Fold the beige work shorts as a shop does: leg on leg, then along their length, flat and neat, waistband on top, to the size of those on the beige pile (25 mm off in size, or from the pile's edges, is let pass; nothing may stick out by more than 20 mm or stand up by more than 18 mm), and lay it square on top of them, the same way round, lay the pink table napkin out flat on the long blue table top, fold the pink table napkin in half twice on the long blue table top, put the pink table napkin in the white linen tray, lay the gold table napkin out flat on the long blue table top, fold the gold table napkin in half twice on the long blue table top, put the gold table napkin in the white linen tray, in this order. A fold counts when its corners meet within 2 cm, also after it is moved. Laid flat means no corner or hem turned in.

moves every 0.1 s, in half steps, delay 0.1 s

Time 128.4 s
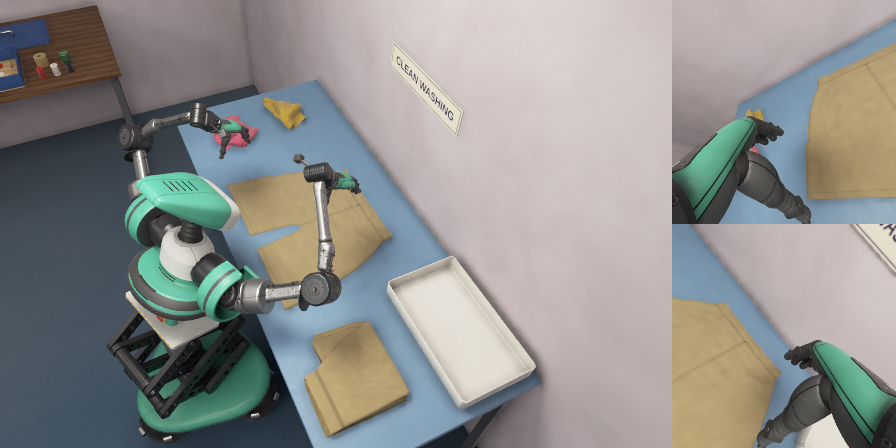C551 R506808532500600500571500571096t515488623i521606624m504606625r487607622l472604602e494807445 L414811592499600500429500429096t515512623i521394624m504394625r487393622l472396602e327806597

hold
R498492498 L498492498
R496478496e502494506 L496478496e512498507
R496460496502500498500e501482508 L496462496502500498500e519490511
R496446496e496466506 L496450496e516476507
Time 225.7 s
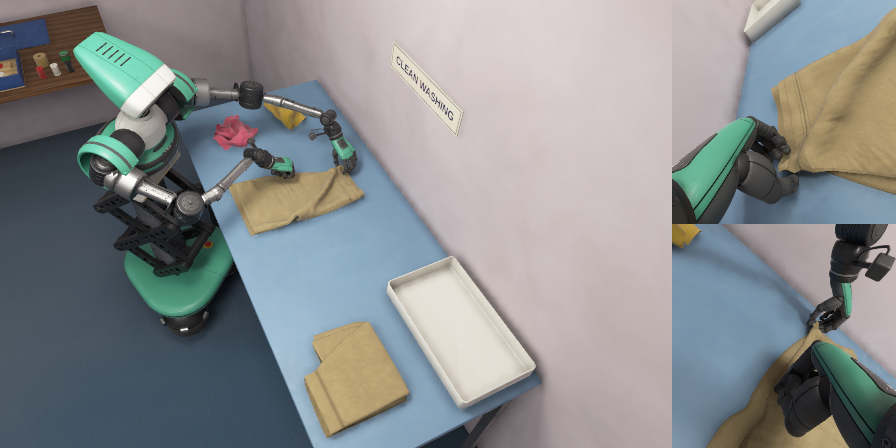C551 R454876620508600504590491542000t521544580i517546624m506544574r490540566l478539560e380830538 L511874633498600502433497574029t515475625i521431625m504431625r488430621l473428609e419818679

R493500508i499504501
R494500506
R496500504i499504501 Li500501501
Ri499505501
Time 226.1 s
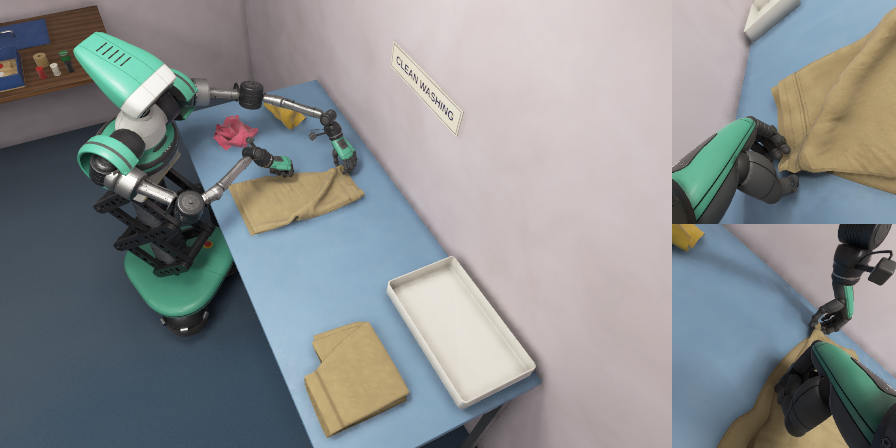C551 R453876622508600504590491542000t521544580i517547624m506544574r490540566l478539560e380830539 L511874633498600502433497574029t515475625i521431625m504431625r488430621l473428609e419818679

hold
Ri499505502
Ri499506502
Ri499504501
hold
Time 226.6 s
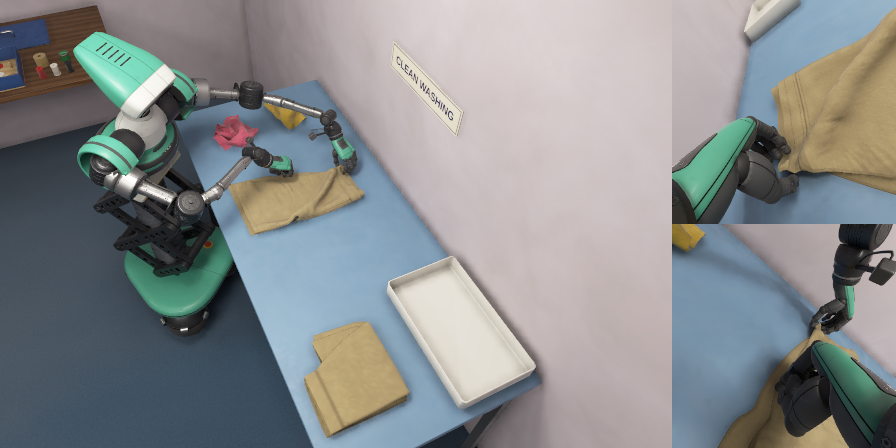C551 R453876622508600504590491542000t521544580i517550625m506544574r490540566l478539560e380830539 L511874633498600502433497574029t515475625i521431626m504431625r488430621l473428609e419818679

Ri500501500
hold
R500498500i500499500 L500498500t500501500i500499500
R500488500 L498490502500498500500
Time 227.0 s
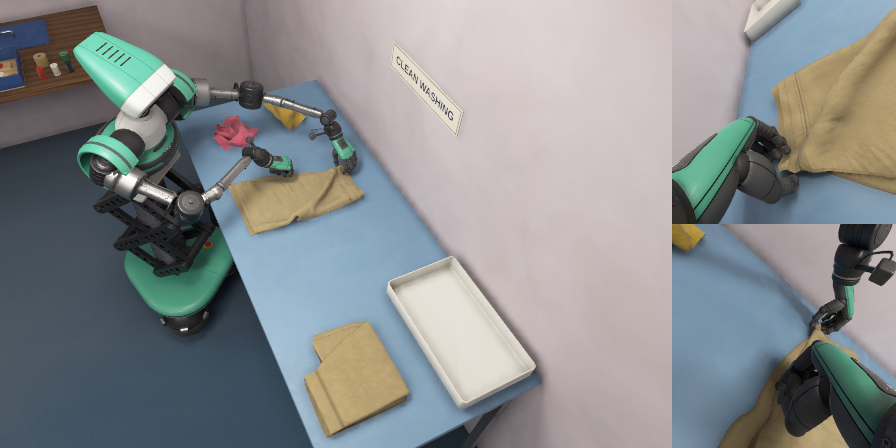C551 R453876622508600504590491542000t521544580i517551625m506544574r490540566l478539560e380830539 L511874633498600502433497574029t515475625i521431626m504431625r488430621l473428609e419818679

R500476500i500498499 L498480502498496498500m500499500r500499500l500499500
R500460500498500500500 L498464502498496496500i500499499
R500448496498502500500i500499500 L496454498498494496500t500501500m500498500r500499500l500498500
R501440486498508502500i500497499 L496448494498488498500i500499500r500499500
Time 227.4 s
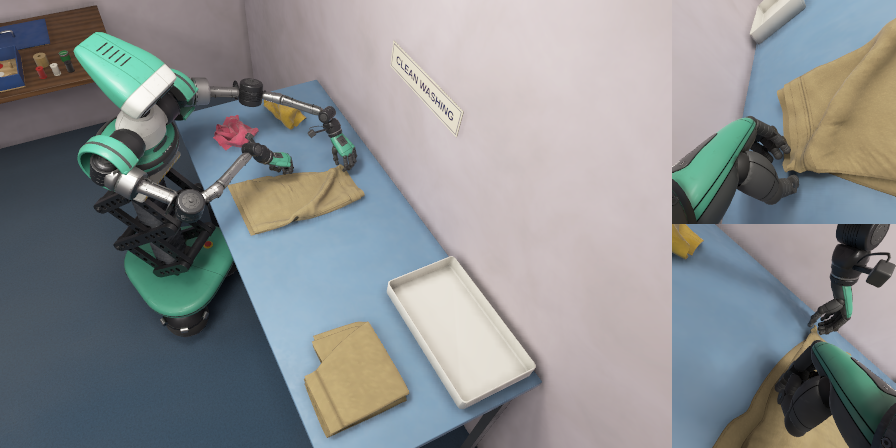C551 R453870622508600503590491542000t521544580i517548624m506544574r490540566l478539560e381828538 L511869633500600501431499572031t515476625i521430625m504430625r488429621l473428609e419817682

R506446472500512504500 L493452486498482500500t500502500r500499500
R513454453500514504500i500499500e501484480 L495460480500480500500r500499500l500499500
R516466439498514504500e496490472 L494470474500480500500i500499500m500499500r500499500
R518472433498514504500 L494476472500482500500
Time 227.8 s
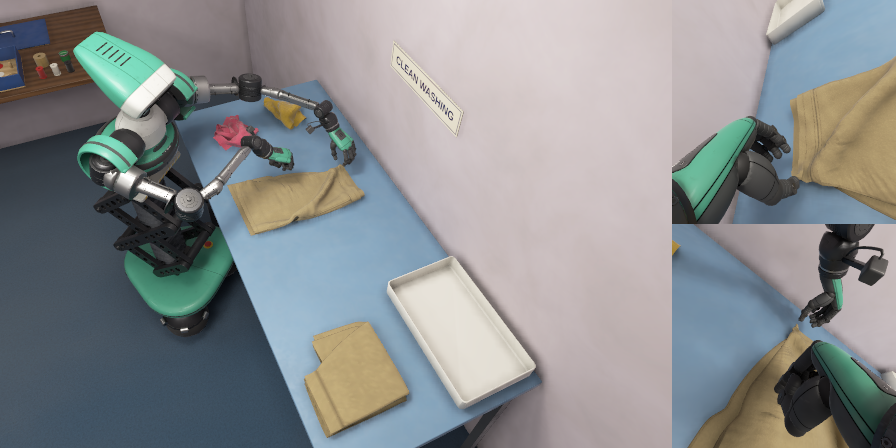C551 R455859615506600502594493534000t521544580i517547624m506544574r490540566l478539560e382824535 L510860630500600500422500563034t515478625i521429625m504429625r488428621l473426609e418814686

R518476431498512504500i500501500 L492478470500486500500t500501500r500499500l500499500
R517478429500510502500 L492478470500488500500i500499500
R517478429500510502500 L492480470500488500500m500499500r500499500
R519478429500508502500i500499500 L494482470500490500500
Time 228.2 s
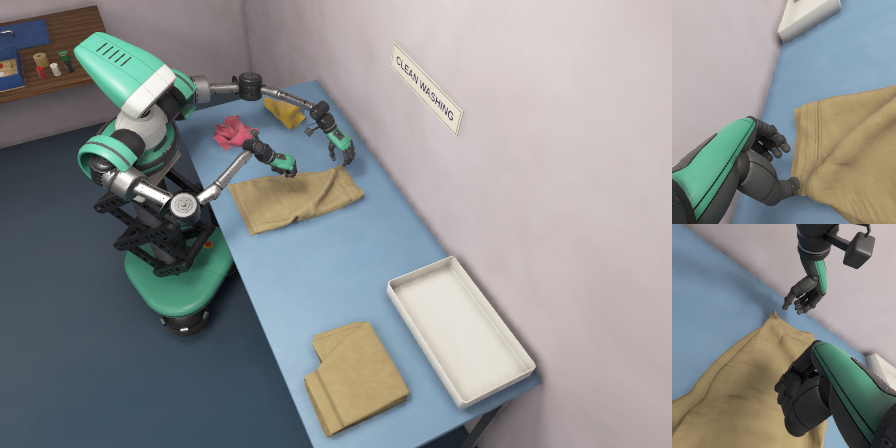C551 R458855600504600502597495526000t521544580i517548624m506544574r490540566l478539560e380821528 L508856624500600500416500554036t515478624i521428625m504428625r488427621l473425609e419812685

R519480429498508502500i500498500 L494482470500490500500t500501500l500499500
R519480429498508502500i500499500 L494482470500490500500
R517480429498508502500i500501500 L492482470500490500500i500499500r500499500e505486490
R517480427500508502500 L492482470500492500500
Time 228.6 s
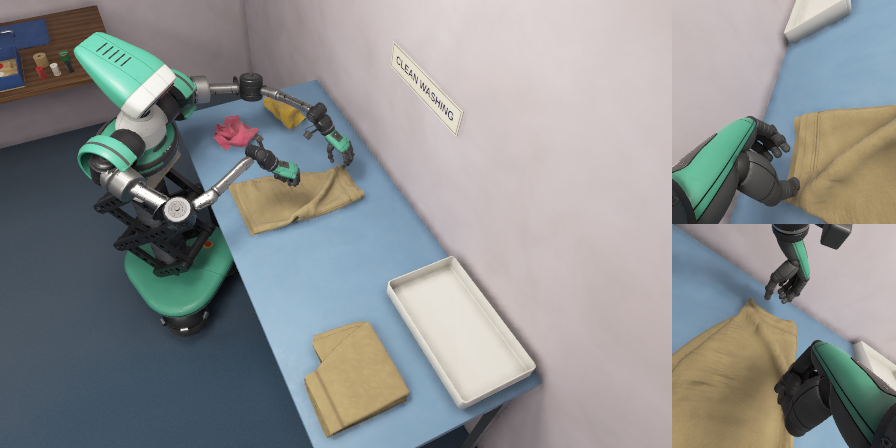C551 R462850585503600501598497520000t521544580i517547624m506544574r490540566l478539560e378818521 L507852618500600500412500547037t514479624i521427625m504427625r488427621l473424609e420811683

R517480429500508502500 L492482470500492500500t501501500m500499500
R519480429498508502500i500502501 L492484470500492500500
R519482429498506502500i500502501e489494483 L494484470500492500500l500499500
R519480429500506502500 L494482470500492500500
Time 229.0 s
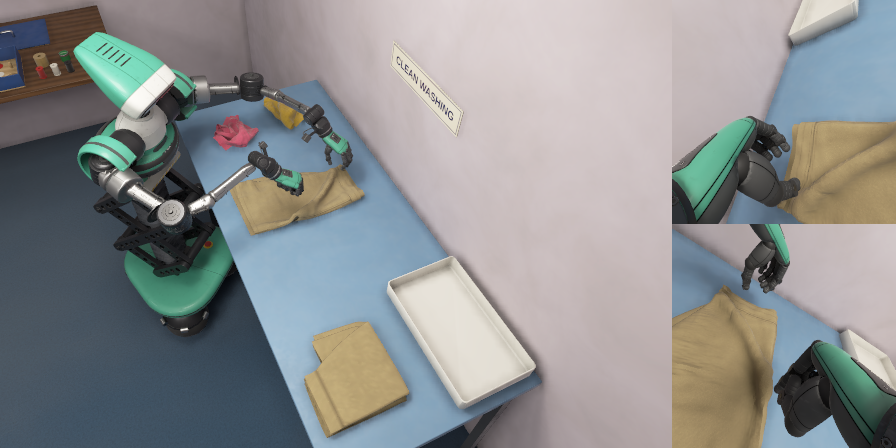C551 R466846569501600500599499514000t521544580i518546624m506544574r490540566l478539560e375815515 L505849612500600500409500542038t515480624i521427625m504426625r487426621l473424609e421809680

R517482429500506502500 L494482470500492500500
R516482435498506500500 L492484474500492500500
R512486445498506500500 L495486478500492500500t500501500i500499500r500499500
R509488459 L497490484
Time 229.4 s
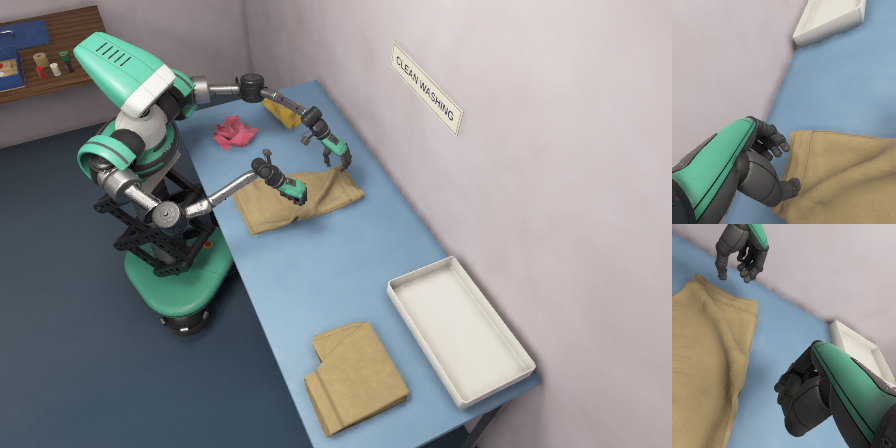C551 R469843555500600500599500510000t521544580i518548625m506544574r490540566l478539560e373814512 L504845606500600500407500536039t515480624i521427625m504426625r487426621l473424609e422807676

R506490474500502500500 L497494488500498500500
R503494488500502500500 L498496494
R502498496
hold
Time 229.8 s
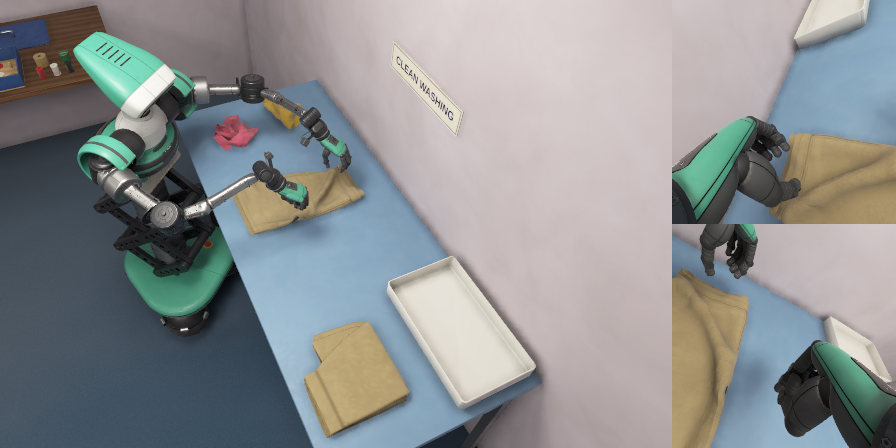C551 R471841550500600500600500508000t521544580i518548625m506544574r490540566l478539560e373812511 L504844604500600500406500535040t515481624i521426625m504426625r487425622l473424609e423807674

hold
B500499501
B502495507
B506488517
B510480529
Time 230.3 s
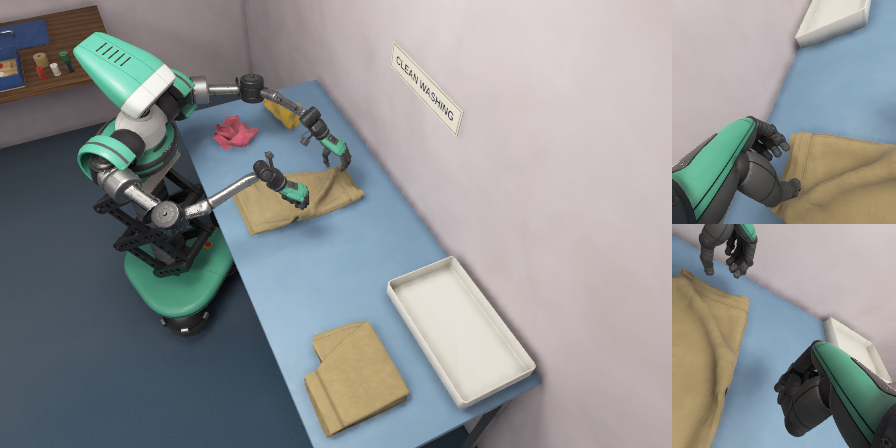C551 R471841551500600499600500509000t521544580i518548625m506544574r490540566l478539560e373812511 L504844605500600500406500534040t515481624i521426625m504426625r487425622l473424609e422807674

B514472541
B518465551
B521459560
B524455568
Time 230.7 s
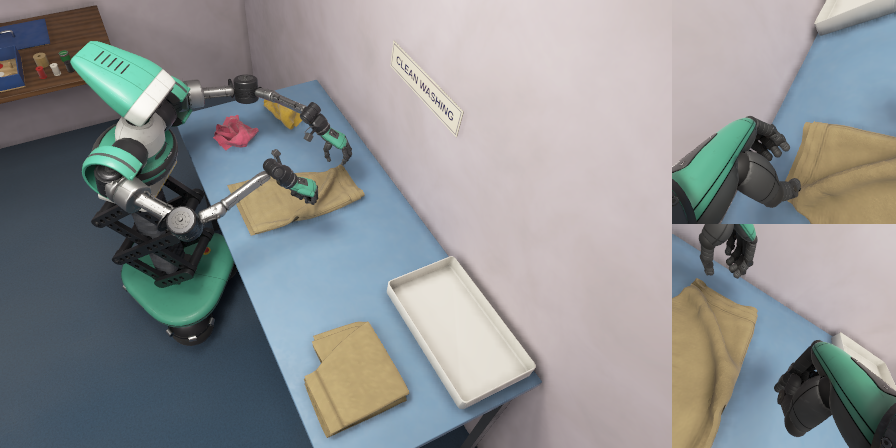C551 R480841557500600499598500522000t521544580i518548625m506544574r490540566l478539560e386812505 L505844615500600500402500521040t515481624i521426625m504426625r487425622l473424609e416807673

B527451574
B529448578
B529446580
B529446581
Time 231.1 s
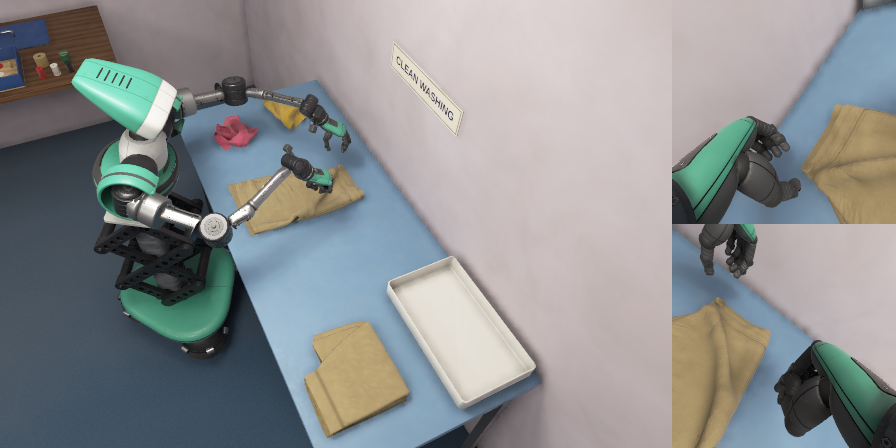C551 R491841568500600499592500540000t521544580i518548625m506544574r490540566l478539560e411812499 L505844630500600500400500502040t515481624i521426625m504426625r487425622l473424609e406807669

B529448579
B528450576
B526453571
B523457564
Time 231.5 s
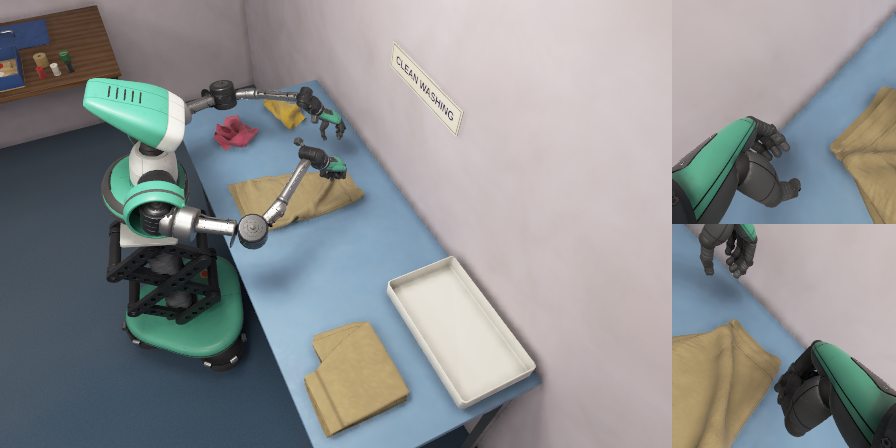C551 R503841586500600500578500562000t521544580i518548625m506544574r490540566l478539560e440812499 L500844649500600500403500477040t515481624i521426625m504426625r487425622l473424609e395807663

B519462555
B515469546
B512476536
B508484524
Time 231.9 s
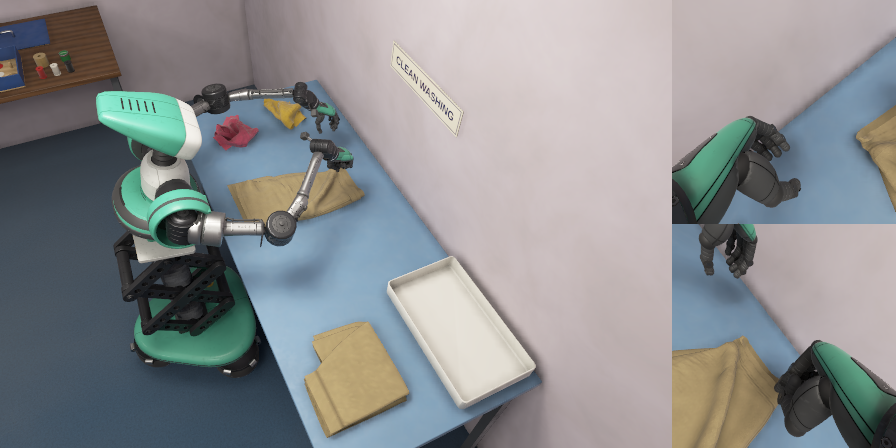C551 R508841598500600500568500574000t521544580i518548625m506544574r490540566l478539560e460812503 L495844660500600500407500462040t515481624i521426625m504426625r487425622l473424609e389807657

B504492512
hold
hold
hold
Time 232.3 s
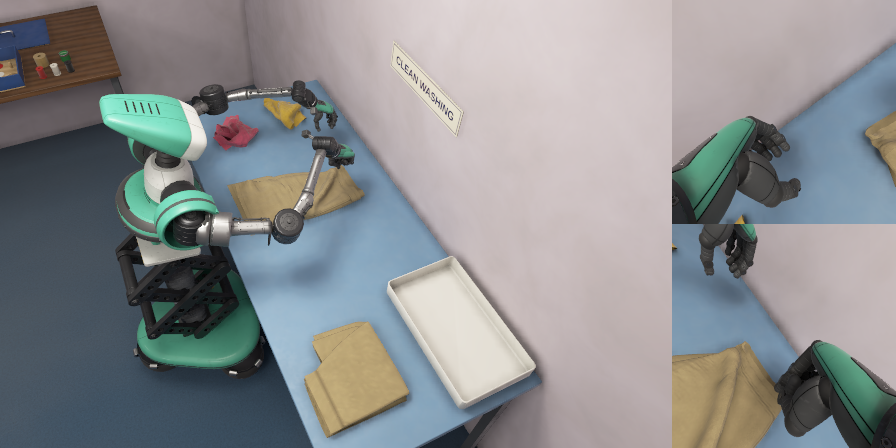C551 R508841601500600500565500576000t521544580i518548625m506544574r490540566l478539560e466812504 L494844663500600500409500459040t515481624i521426625m504426625r487425622l473424609e387807656

hold
hold
R502506500
R502514500502502498500
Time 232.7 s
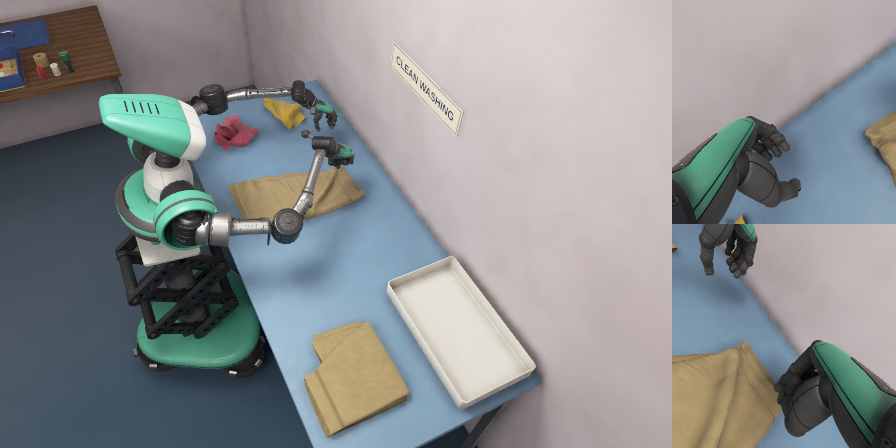C551 R508841601500600500565500576000t521544580i518548625m506544574r490540566l478539560e465812504 L494844662500600500409500459040t515481624i521426625m504426625r487425622l473424609e387807656

R502526500502504498500
R504534498504506498500
R506544498504506496500
R508548497506508496500
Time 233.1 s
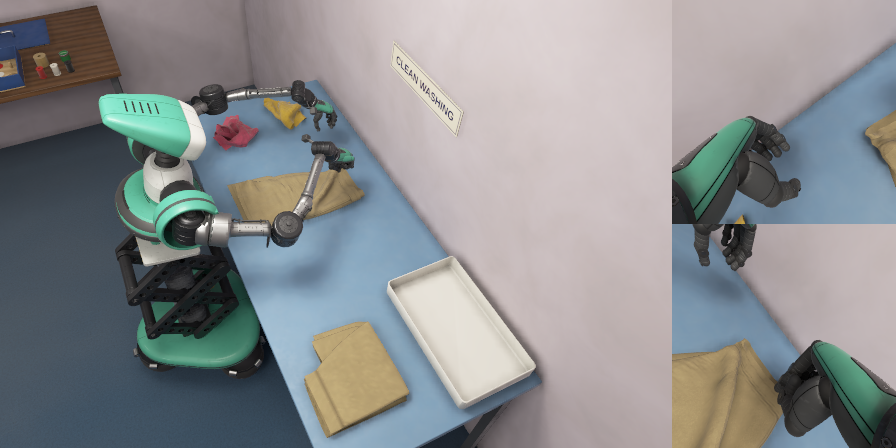C551 R509846601502600501567498574000t521544580i518548625m506544574r490540566l478539560e465815503 L494844663500600500409500459040t515481624i521426625m504426625r487425622l473424609e387807656

R508550499506508496500
R508550497506508496500
R508552497506510494500
R510550497508510493500
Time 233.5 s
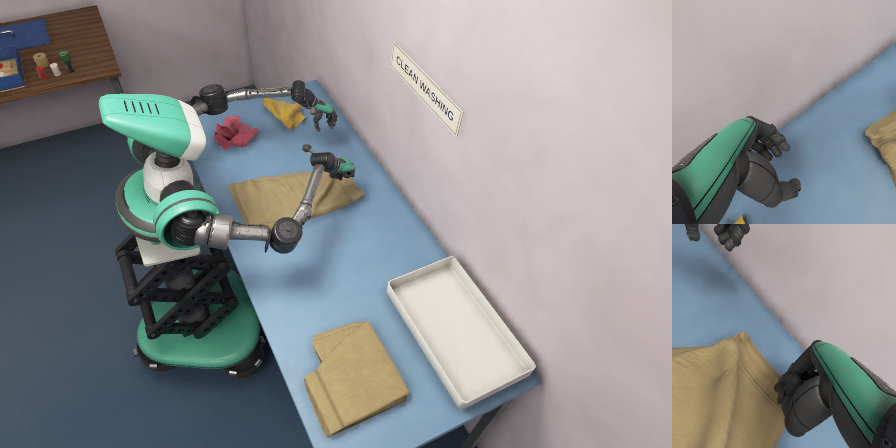C551 R511858601506600505572492569000t521544580i518548625m506544574r490540566l478539560e464820501 L494844663500600500409500459040t515481624i521426625m504426625r487425622l473424609e387807656

R508550497508510493500
R508550495506510496500
R508544495
R508538495
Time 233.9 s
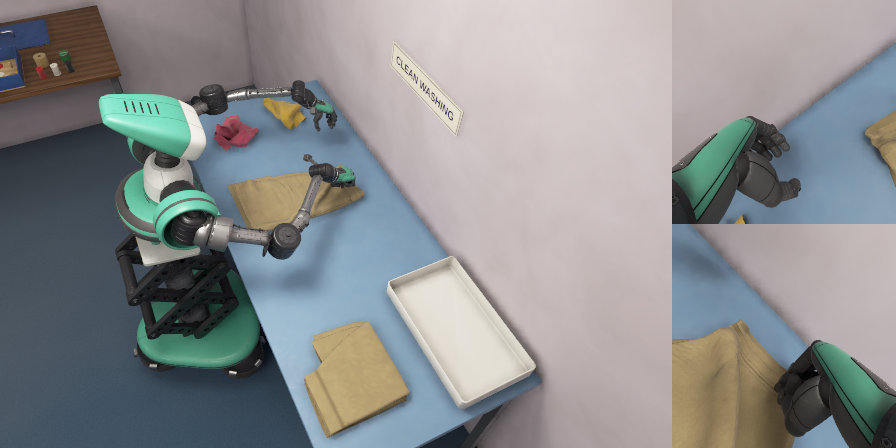C551 R513869600510599509576487564000t521544580i518548625m506544574r490540566l478539560e463825499 L494844662500600500409500459040t515481624i521426625m504426625r487425622l473424609e387807656

R506528496500500498500
R504520496
hold
R502502498
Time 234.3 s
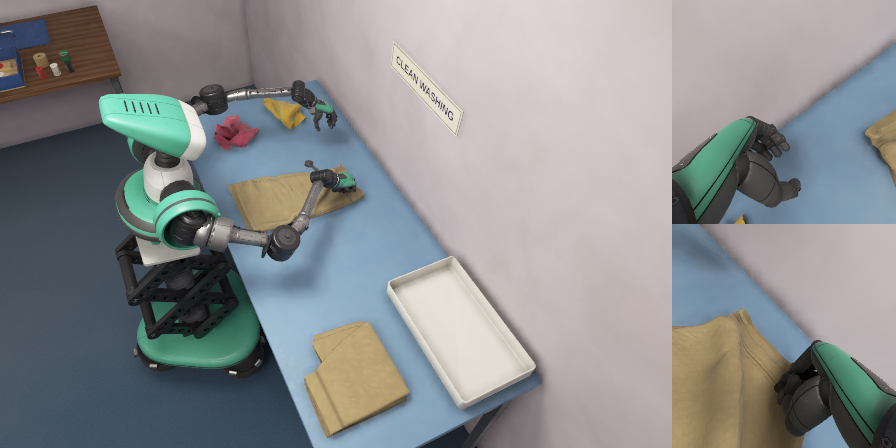C551 R514874599511599509576486564000t521544580i518548625m506544574r490540566l478539560e462827499 L494844663500600500409500459040t515481624i521426625m504426625r487425622l473424609e387807656

hold
R500500500
hold
hold
R498498500
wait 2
R500498500
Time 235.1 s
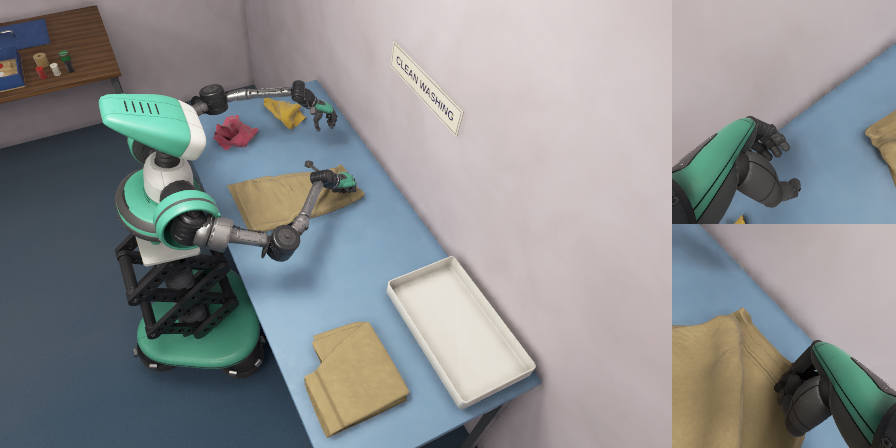C551 R514875599511599509576486564000t521544580i518548625m506544574r490540566l478539560e462828499 L494844663500600500409500459040t515481624i521426625m504426625r487425622l473424609e387807656

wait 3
R498500500
hold
R500502500
R500502500
R500502500
R500502500
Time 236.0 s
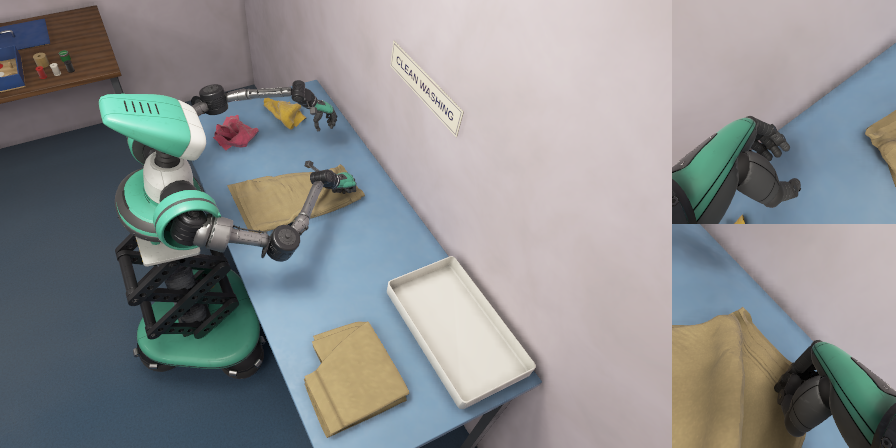C551 R514875599511599509576486564000t521544580i518548625m506544574r490540566l478539560e462828499 L494844663500600500409500459040t515481624i521426625m504426625r487425622l473424609e387807656

R500502500
hold
R500502500
hold
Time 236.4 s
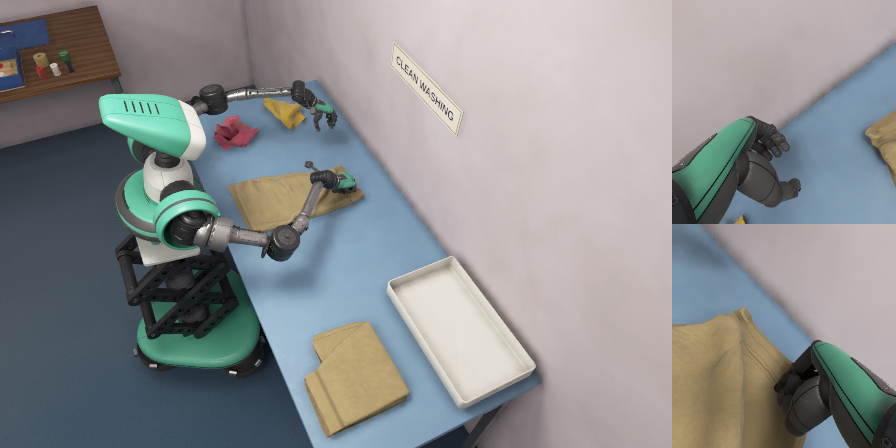C551 R514875599511599509576486564000t521544580i518548624m506544574r490540566l478539560e462828499 L494844663500600500409500459040t515481624i521426625m504426625r487425622l473424609e387807656

R500502500i499500500
R500502500i499501500
hold
R500500500
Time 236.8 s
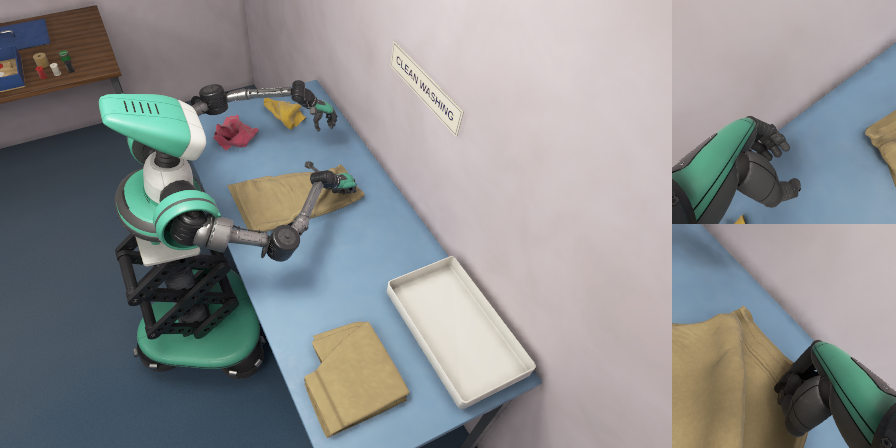C551 R514876600511599509576486564000t521544580i517547624m506544574r490540566l478539560e462828500 L494844663500600500409500459040t515481624i521426625m504426625r487425622l473424609e387807656

hold
R498498500
Ri499503501
hold
Ri499504501
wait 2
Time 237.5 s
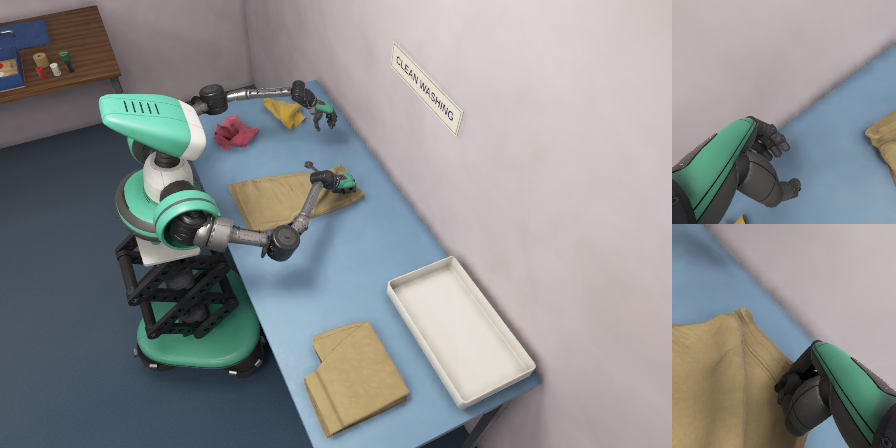C551 R514876600511599509576486564000t521544580i517548624m506544574r490540566l478539560e462828500 L494844662500600500409500459040t515481624i521426625m504426625r487425622l473424609e387807656

R502500500i499504501
R506500498
R508500497
R510500495i499505501
R512500495
